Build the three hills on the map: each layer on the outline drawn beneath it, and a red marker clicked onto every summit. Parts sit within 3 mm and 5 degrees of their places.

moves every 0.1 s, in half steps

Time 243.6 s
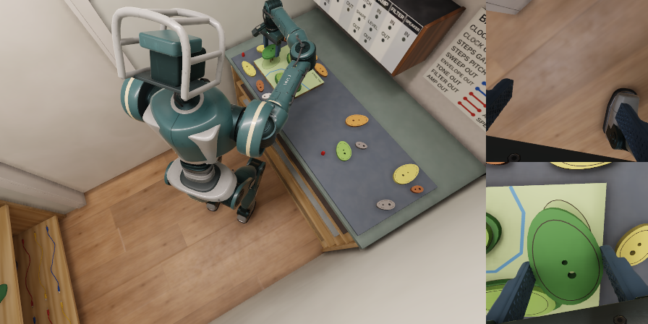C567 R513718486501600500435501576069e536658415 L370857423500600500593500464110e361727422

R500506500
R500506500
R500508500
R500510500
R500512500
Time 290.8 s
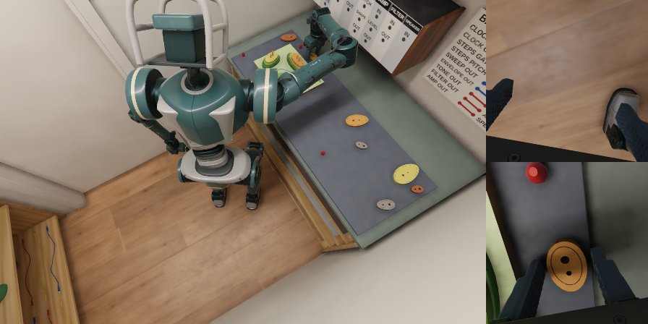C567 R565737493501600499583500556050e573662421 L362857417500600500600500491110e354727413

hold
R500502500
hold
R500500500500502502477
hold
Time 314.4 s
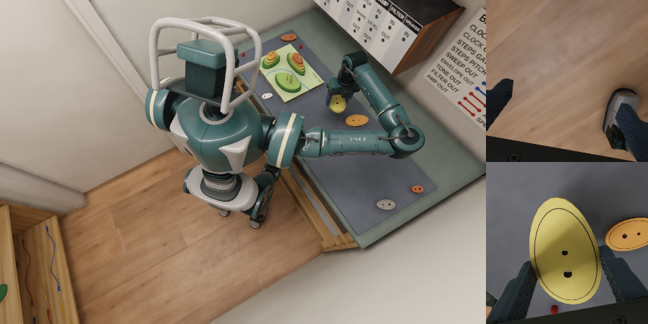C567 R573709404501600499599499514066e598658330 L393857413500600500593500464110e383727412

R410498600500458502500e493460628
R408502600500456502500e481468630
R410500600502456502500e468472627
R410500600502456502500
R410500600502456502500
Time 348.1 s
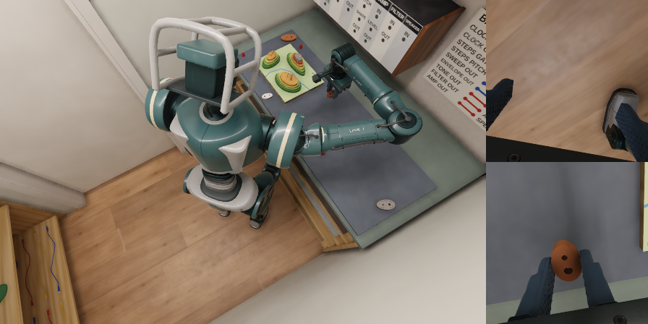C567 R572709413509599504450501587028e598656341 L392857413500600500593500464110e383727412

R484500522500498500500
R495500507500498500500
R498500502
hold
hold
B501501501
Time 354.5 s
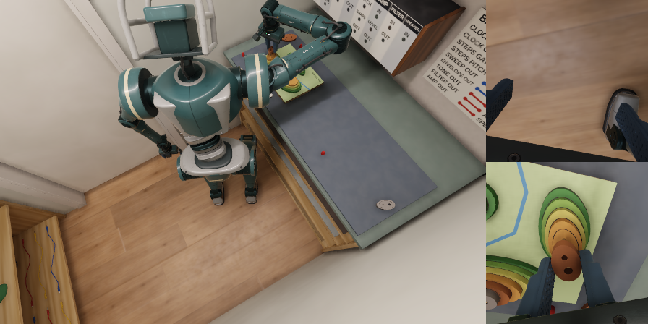C567 R514717487507599509419501559028e568658434 L351857412500600500600500507110e343727407

R500506500
R500506500
R500508500
R500508500
R500506500
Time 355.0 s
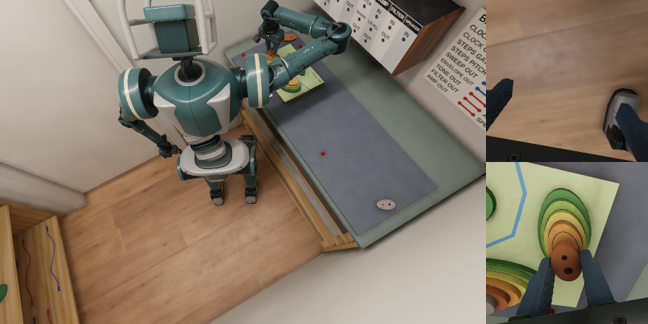C567 R514719487507599509419501559028e568658435 L351857412500600500600500507110e343727407

R500506500
R500508500
R500510502
R500510500
R500508500
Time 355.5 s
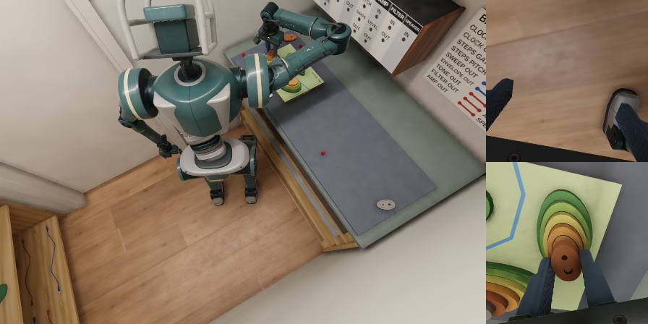C567 R514721487507599509419501559028e567659435 L351857412500600500600500507110e343727407

R500510502
R500508502
R500508502
R500508502
R500506502
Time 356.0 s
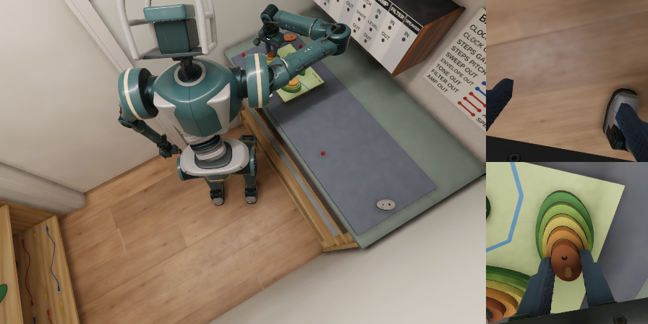C567 R514723487507599508419501559028e567660435 L351857412500600500600500507110e343727407

hold
hold
R500502502500500500510
R500502502500500500509
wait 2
R500500500
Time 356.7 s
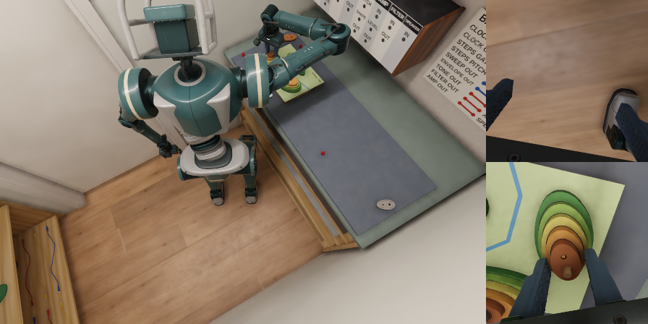C567 R514723488507599508419501559037e567660435 L351857412500600500600500507110e343727407

R500496500
R500488500
R496470501500498500500
R487458505498494500500
R466458513496486503500
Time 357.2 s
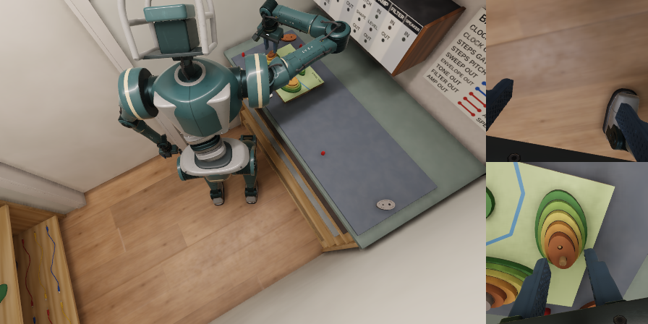C567 R512716488507599508417501556037e567658436 L351857412500600500600500507110e343727407

R444468524496480503500
R423488532495472503500e453480562
R411512536495466503493e441486571
R406530539493464504500
R407540537493464504500
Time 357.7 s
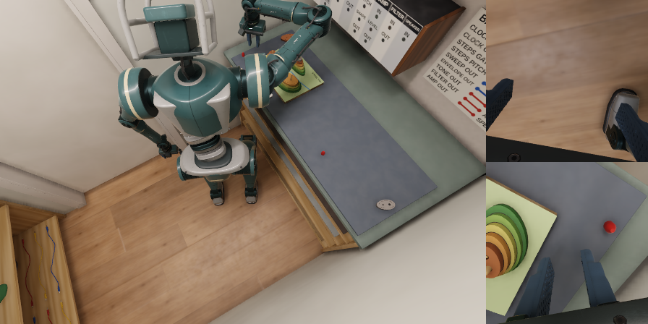C567 R489718498502600503404501529030e553655453 L351857412500600500600500507110e343727407

R419540533495468503500
R434532525496476503500
R458520516498484502500
R481510508500492500500
R495504503
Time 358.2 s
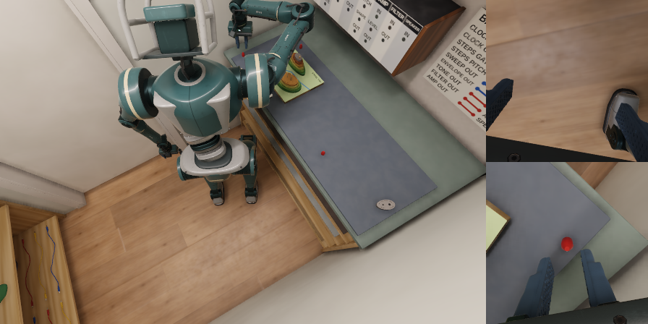C567 R477724503501600500401501513030e540658463 L351857412500600500600500507110e343727407

R498502500500500500500
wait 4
R502500500
hold
R502500500
hold
hold
R500504500
R500512500
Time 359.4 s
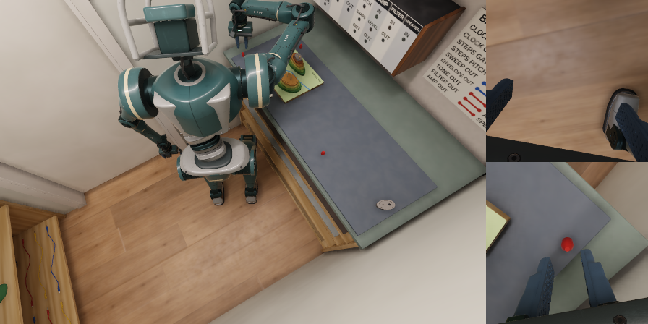C567 R477724502501600500401501513030e540659463 L351857412500600500600500507110e343727407

R500526500
R500540500
R500546500
R500544500
R500530500
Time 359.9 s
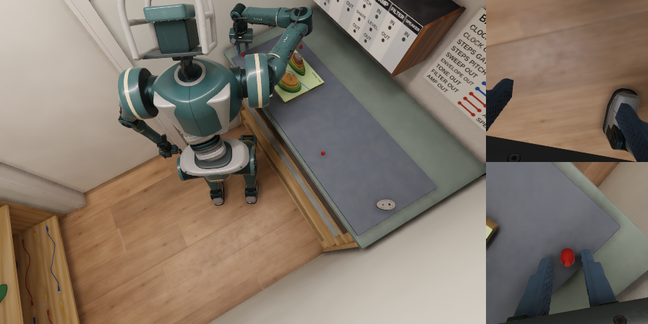C567 R477734502501600500401501513030e539663464 L351857412500600500600500507110e343727407

R500516500
R500506500
hold
R500500500500500500470
hold
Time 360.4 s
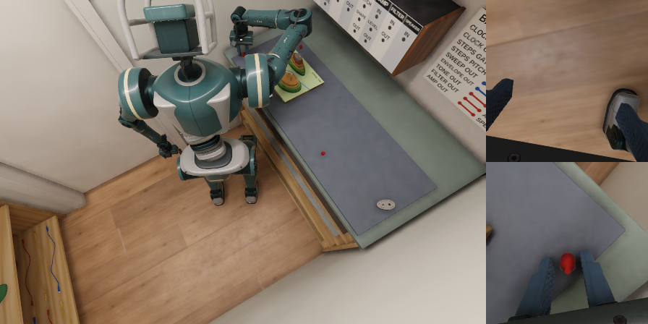C567 R477737502501600500401501513024e539664464 L351857412500600500600500507110e343727407

hold
hold
hold
hold
R500496500
R504490499
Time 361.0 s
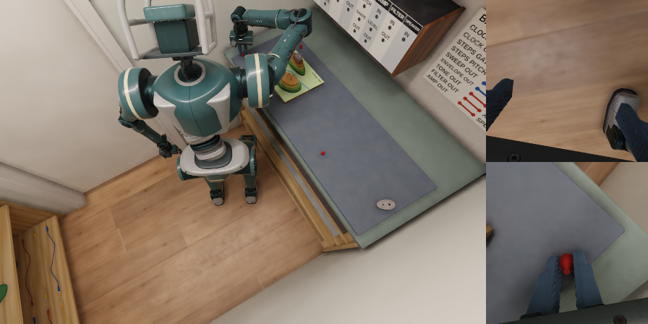C567 R477736502501600500401501513015e539664464 L351857412500600500600500507110e343727407

R513476495
R525462491
R546446483e545472469
R566436475e560466453
R582434469e566470442
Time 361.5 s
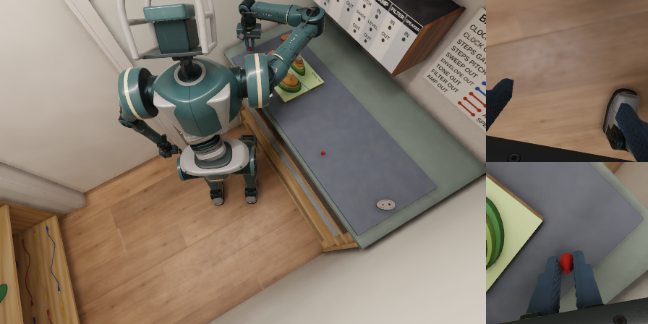C567 R489723498500600501401500513015e549658457 L351857412500600500600500507110e343727407

R587442468
R589460466
R585480467
R574496473
R557508478
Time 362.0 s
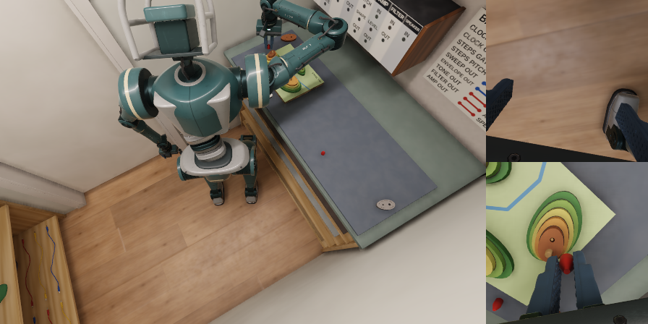C567 R511716490500600500401500513015e565658439 L351857412500600500600500507110e343727407

R536510487
R517506495
R506502499
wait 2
R500500500
hold
R500502500
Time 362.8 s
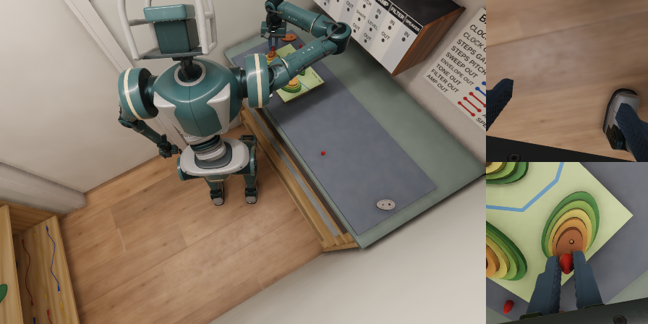C567 R515717488501600500401501513015e567659435 L351857412500600500600500507110e343727407

R500504500
R500506500
R500506500
R500506500
R500508500
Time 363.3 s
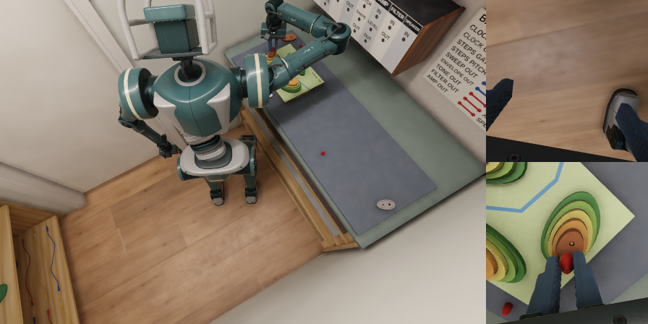C567 R515718488501600500401501513015e567659435 L351857412500600500600500507110e343727407

R500508500
R500508500
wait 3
R500502500
R500504500
R500506500
R500508500
R500510500
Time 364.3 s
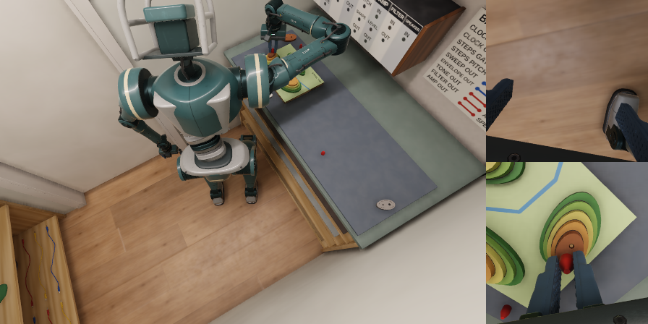C567 R515720488501600500401501513015e567660435 L351857412500600500600500507110e343727407

R500512500
hold
hold
R500506500
R500504500
hold
hold
R500500500
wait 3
R500500500500500500510
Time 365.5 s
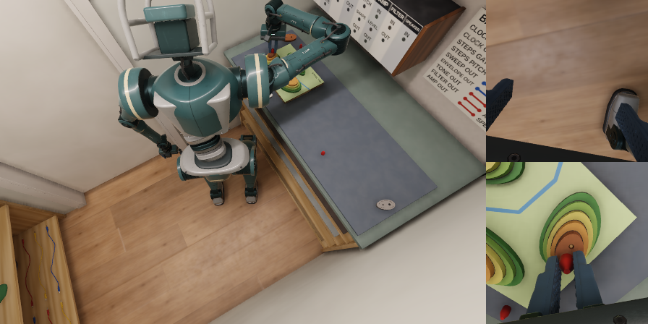C567 R515720488501600500401501513015e567660435 L351857412500600500600500507110e343727407

R500500500500500500509
hold
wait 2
R500496500
R500486502
R500470502
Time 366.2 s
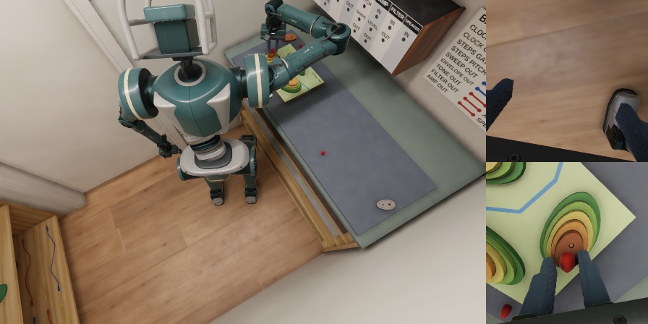C567 R515719488501600500401501513024e567660435 L351857412500600500600500507110e343727407

R505462503500502500500
R516464509500510500500
R534472518500520500500
R555486530500532500500
R571498541500542500506
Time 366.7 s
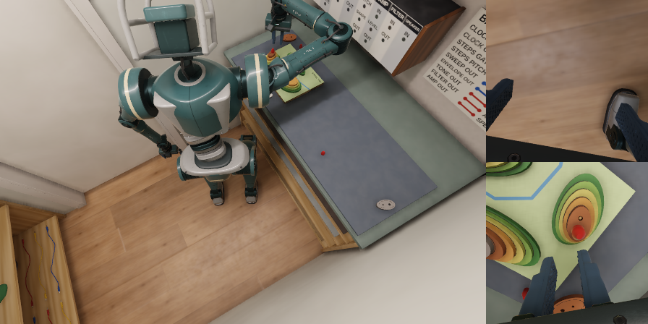C567 R522711492501600500404501528024e568658433 L351857412500600500600500507110e343727407

R581508549500548500500
R585518550500552500500
R588534552500552500500
R583546547500548500500e494506511
R569550539502542498500e493506514
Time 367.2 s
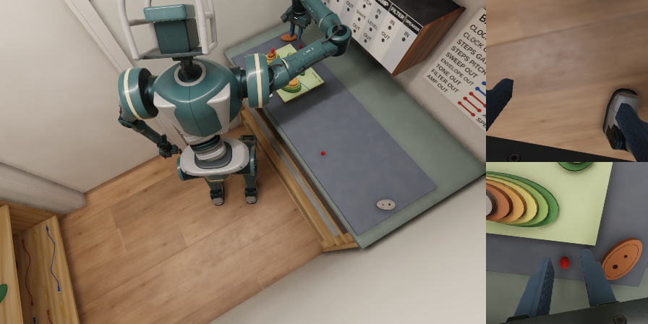C567 R545717506500600499427501568030e568660434 L351857412500600500600500507110e343727407

R551542531502532498500e493508514
R530528518502518500500
R514516509502508500500
hold
hold
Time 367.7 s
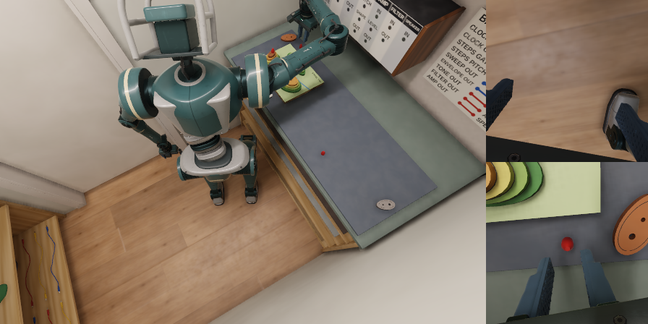C567 R553724510501600500439501580030e567662437 L351857412500600500600500507110e343727407

hold
hold
R500504500
R500510500
R500526500
